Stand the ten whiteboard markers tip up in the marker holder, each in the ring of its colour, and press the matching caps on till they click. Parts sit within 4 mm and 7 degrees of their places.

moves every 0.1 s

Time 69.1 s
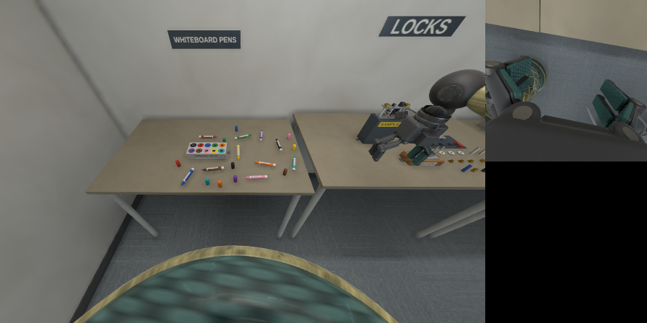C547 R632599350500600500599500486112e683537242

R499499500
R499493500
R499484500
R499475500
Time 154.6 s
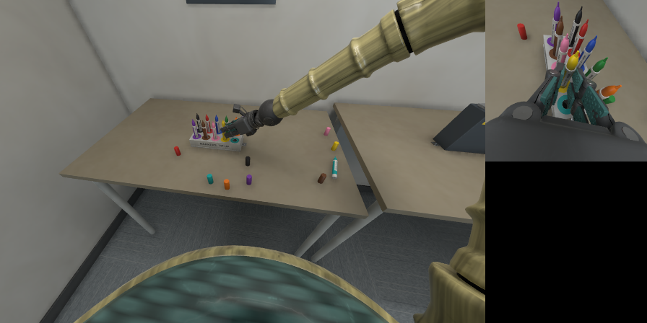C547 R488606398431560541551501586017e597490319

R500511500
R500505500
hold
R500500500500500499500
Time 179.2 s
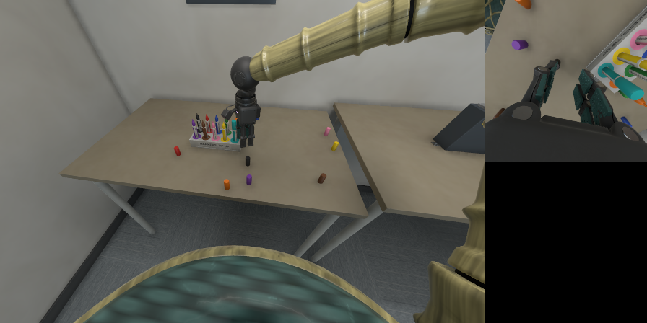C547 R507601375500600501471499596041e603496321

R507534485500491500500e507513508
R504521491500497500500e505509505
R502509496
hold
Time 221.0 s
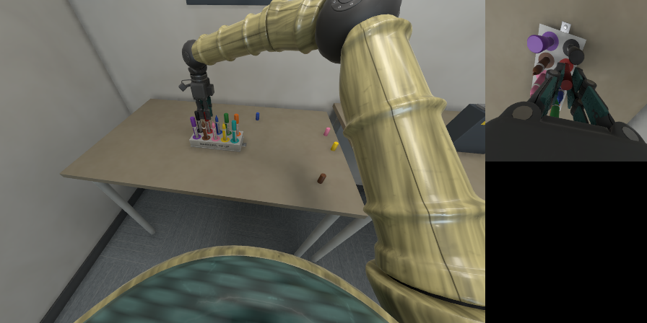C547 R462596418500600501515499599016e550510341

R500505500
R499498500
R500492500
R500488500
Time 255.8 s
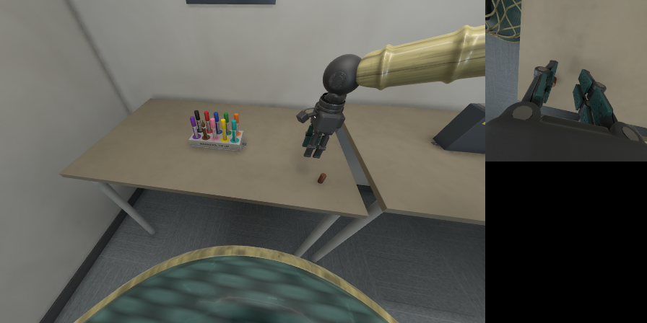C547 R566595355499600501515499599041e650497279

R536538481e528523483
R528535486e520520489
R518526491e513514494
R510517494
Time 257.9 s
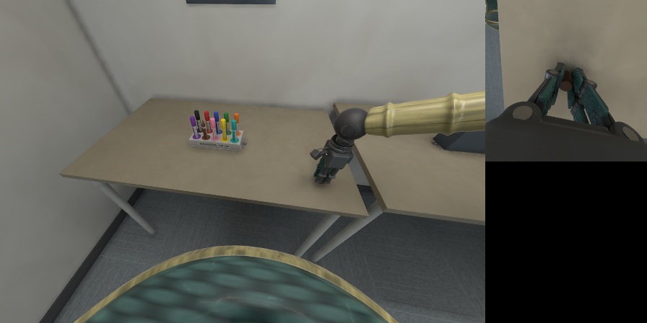C547 R580622348501600500514500599017e660509278

R497491502
R490482505
R475475511
R461471518500500500500e473479523
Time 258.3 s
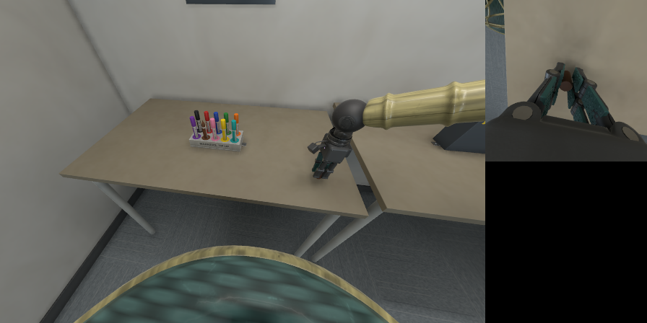C547 R575615351501600500515500599017e655504280

R451471523e465479531
R447474525e460480534
R445477526e457482534
R444477527e456484534
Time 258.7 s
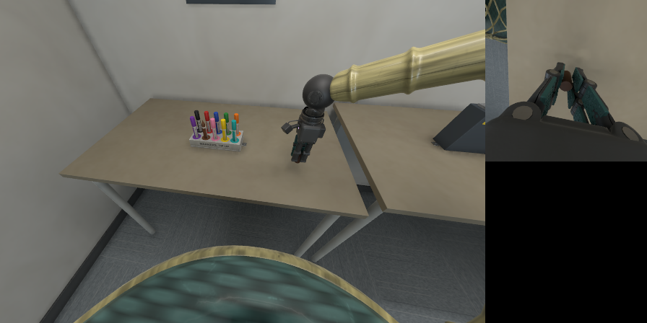C547 R553603361501600500514500599017e638495294

R444478527e456487532
R443479528e454489531
R444480527e454492528
R444479527e454494526
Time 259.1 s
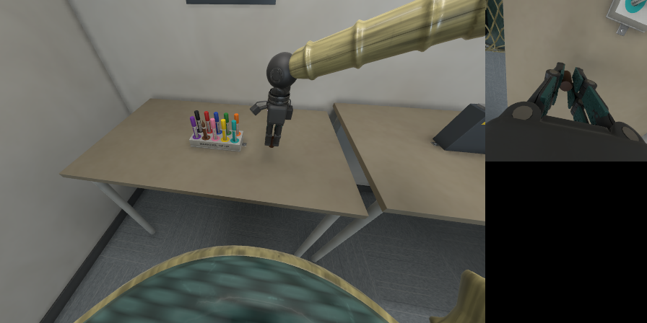C547 R528594373501600500514500599017e618490308

R444478527e454496525
R444478527e453497524
R443479527e451499523
R443479527e451501521
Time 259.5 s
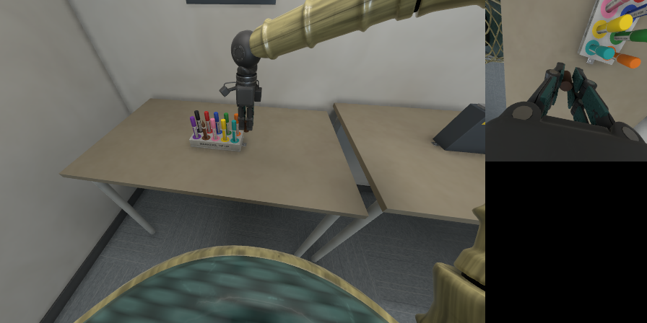C547 R507586383501600499514500599017e596489318

R444481527e450504520
R443484528e448507520
R442491528e446511520
R443498527e445515520
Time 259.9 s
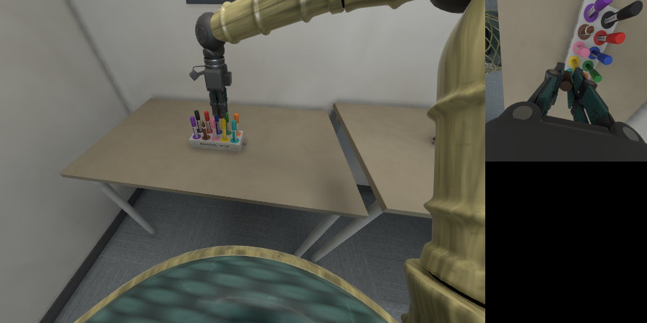C547 R479578396501600499515501599017e573492327

R450510524e452519519
R460519520e461520517
R475520513e475516512
R487516507
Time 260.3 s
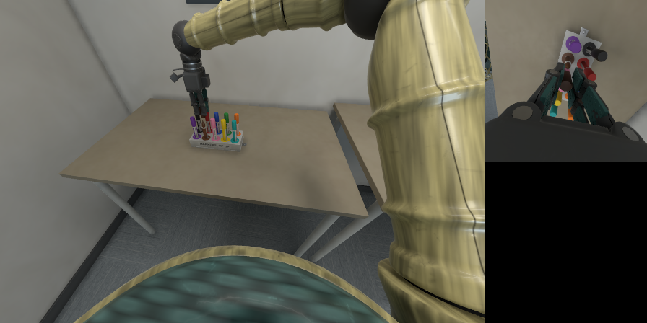C547 R461584404501600499514501599017e555500334

R496509503
hold
hold
hold
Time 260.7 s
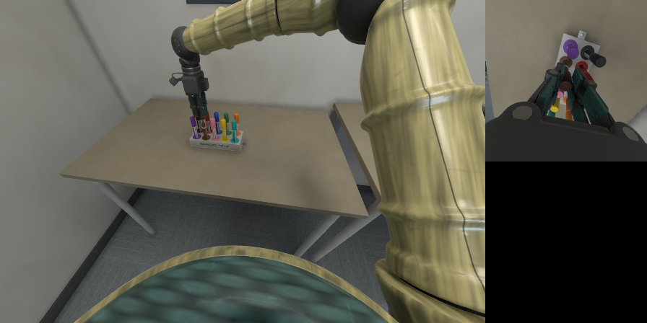C547 R460586405500600500515500599017e554502335

hold
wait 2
R500505500
R501511499
R501516499
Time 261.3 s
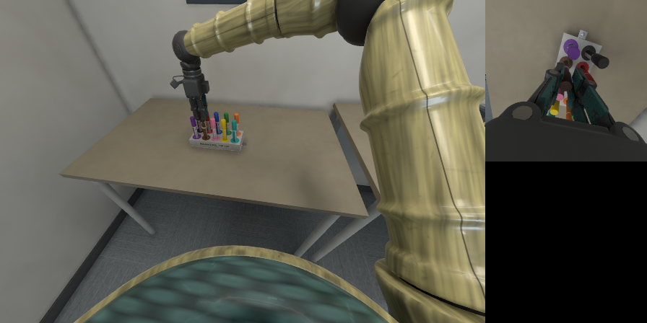C547 R460589404500600500515500599017e554502335

R501516500
R500514500
R499512500
R500511500
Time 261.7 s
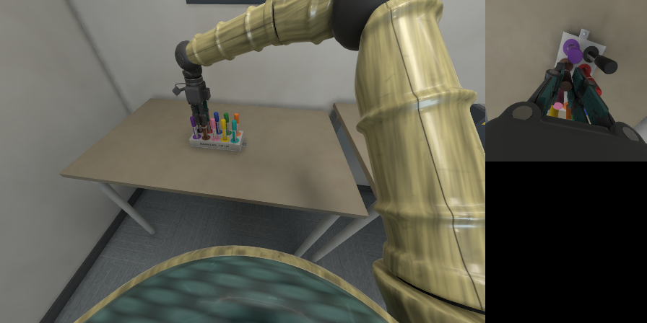C547 R460595405500600500514500599017e554504337

R500510500
R500509500e501506504
R500512500
hold
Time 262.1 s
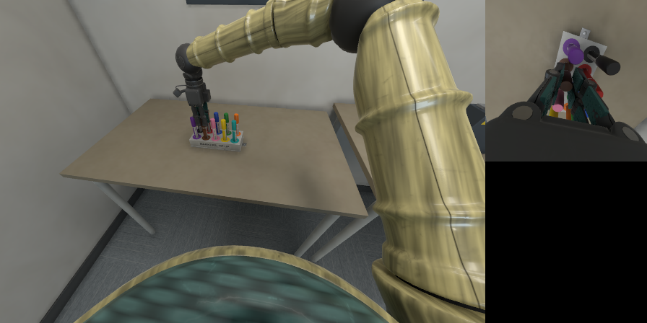C547 R460596405500600500515499599017e554505338

hold
R499502500499500500500
R500495500
R500489500
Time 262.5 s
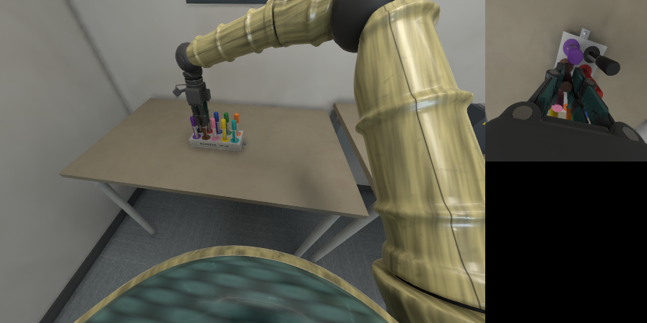C547 R460595404500600500515500599016e554505337

R500485499
R500491499
hold
hold
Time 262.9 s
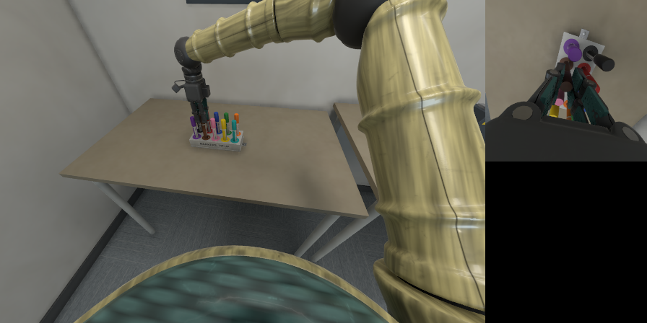C547 R460592404500600500515500599016e554504336

hold
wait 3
R500505500
R500509500
R500509500
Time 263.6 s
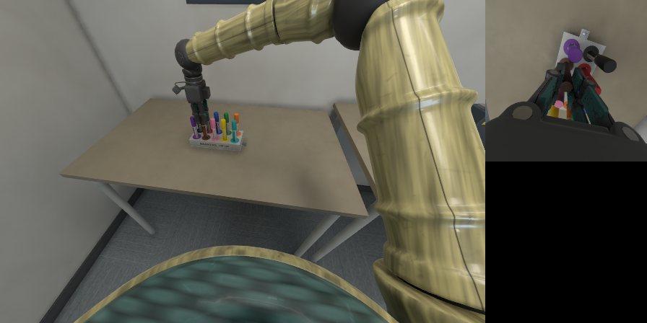C547 R460594404500600500515500599016e554504337

R500506500500500500513
hold
hold
hold
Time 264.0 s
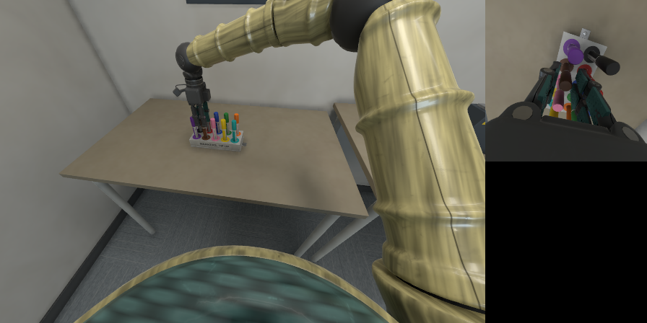C547 R460596404500600500515500599030e554505337

R500498500
R500490500
R500479499500500500540e503494496
R501462495500500500540e505487491
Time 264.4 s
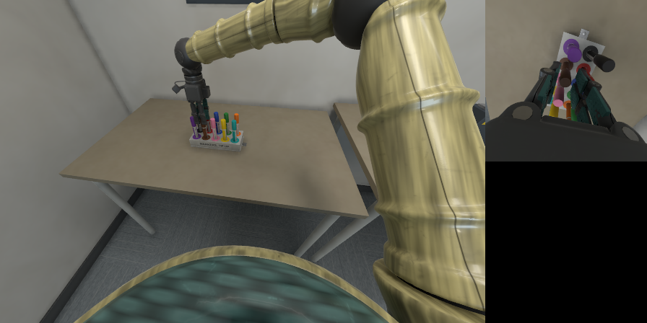C547 R460591404500600500515500599031e554503336

R502449491500500500540e506479485
R503442483500500500540e508473480
R504442476500500500521e511471478
R505452476e511475479
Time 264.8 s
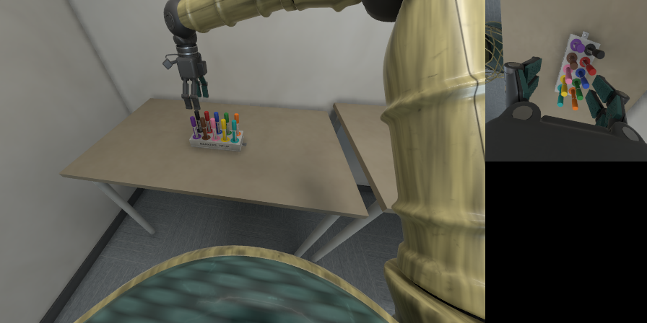C547 R462568398500600500515500599090e558493328

R504464480e508482484
R503481489
hold
hold
